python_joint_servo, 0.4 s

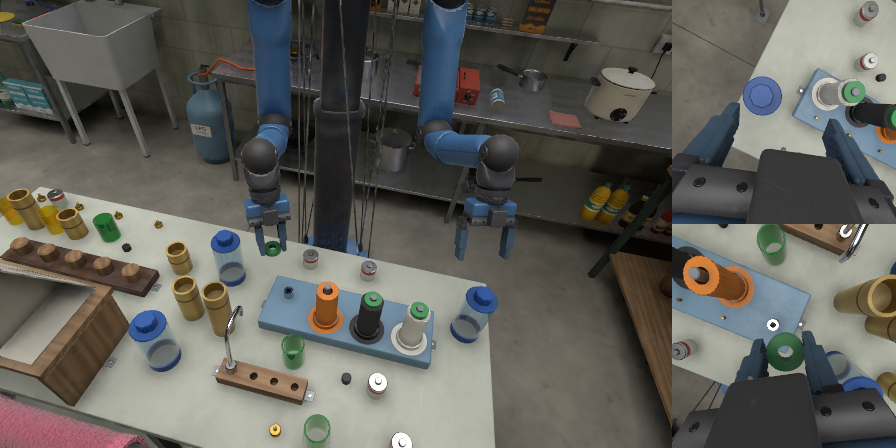R joints 5 0 117 5 -98 -16, 484 -233 237, 31 6 -95, 22 -98 1, 40. L joints 3 14 108 2 -97 -5, 584 235 294, 42 -2 -91, -4 -100 0, 94. Torso joints 841. Base. Camera 1099 -192 925, -70 12 -70, 12 99 6
right.servo_j([0.092, -0.007, 2.035, 0.093, -1.717, -0.282])
right.gripper.move(0.040)
left.servo_j([0.058, 0.240, 1.886, 0.042, -1.698, -0.085])
left.gripper.move(0.094)
torso.move(0.841)
base.move(0.000, 0.000, 0.000)

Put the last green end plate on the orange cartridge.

right.servo_j([-0.149, 0.155, 1.841, -0.017, -1.676, 0.040])
right.gripper.move(0.030)
left.servo_j([0.059, 0.240, 1.886, 0.043, -1.698, -0.086])
